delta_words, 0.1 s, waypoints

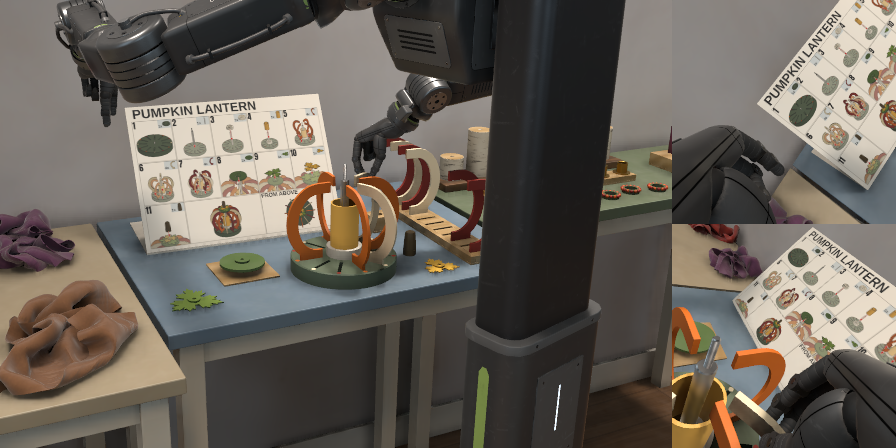R 65 501 1627, -12 98 -17, -86 -2 51, 5, tips 13 29 105, 20 47 105, 5 45 106, -9 36 47, -18 35 42. L -389 361 1507, 0 100 0, 10 0 -100, 45, tips 13 0 104, 13 -79 105, 6 -37 62, -8 -34 55, -18 -32 50. Base. Camera 1472, 0 35 94, 100 -1 0

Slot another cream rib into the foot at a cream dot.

R right 0 tipaway 1 cw 1 open 13t500495500i500507500m500509500r500499503l500498503 L right 1 close 1t500500500i500500500m500500500r500499499l500500499 B499500500
